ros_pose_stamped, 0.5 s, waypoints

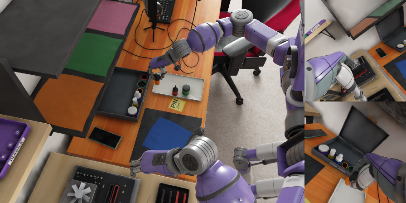R 624 -244 117, 0 0 -100, 100 0 0, 19, tips 15 28 125, 24 62 126, 6 61 125, -10 42 56. L 509 315 362, 0 0 -100, -100 0 0, 96, tips 15 12 123, 21 -106 124, 4 -106 125, -13 -107 122. Base. Camera 447 596 1128, 14 -56 -82, -97 -22 -1
right_pose: {position: {x: 0.6237, y: -0.2441, z: 0.1173}, orientation: {x: 0.707, y: 0.707, z: 0.001, w: 0.001}}
right_gripper: {position: 0.0189}
right_thumb: {thumb_x: 0.0147, thumb_y: 0.0281, thumb_z: 0.1247}
right_index: {index_x: 0.0237, index_y: 0.0624, index_z: 0.1256}
right_middle: {middle_x: 0.0057, middle_y: 0.0614, middle_z: 0.1254}
right_ring: {ring_x: -0.0099, ring_y: 0.0423, ring_z: 0.0559}
left_pose: {position: {x: 0.5088, y: 0.3152, z: 0.3621}, orientation: {x: -0.707, y: 0.707, z: 0.000, w: 0.000}}
left_gripper: {position: 0.0960}
left_thumb: {thumb_x: 0.0150, thumb_y: 0.0120, thumb_z: 0.1231}
left_index: {index_x: 0.0211, index_y: -0.1057, index_z: 0.1242}
left_middle: {middle_x: 0.0040, middle_y: -0.1062, middle_z: 0.1253}
left_ring: {ring_x: -0.0125, ring_y: -0.1069, ring_z: 0.1215}
base: {forward: 0.0000, left: 0.0000, turn_left: 0.000}

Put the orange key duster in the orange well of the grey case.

right_pose: {position: {x: 0.6885, y: -0.2122, z: 0.1254}, orientation: {x: 0.707, y: 0.707, z: 0.000, w: 0.000}}
right_gripper: {position: 0.0038}
right_thumb: {thumb_x: 0.0151, thumb_y: 0.0388, thumb_z: 0.1223}
right_index: {index_x: 0.0229, index_y: 0.0566, index_z: 0.1235}
right_middle: {middle_x: 0.0056, middle_y: 0.0567, middle_z: 0.1236}
right_ring: {ring_x: -0.0099, ring_y: 0.0424, ring_z: 0.0558}
left_pose: {position: {x: 0.5090, y: 0.3153, z: 0.3617}, orientation: {x: -0.707, y: 0.707, z: 0.000, w: 0.000}}
base: {forward: -0.0002, left: -0.0004, turn_left: 0.000}
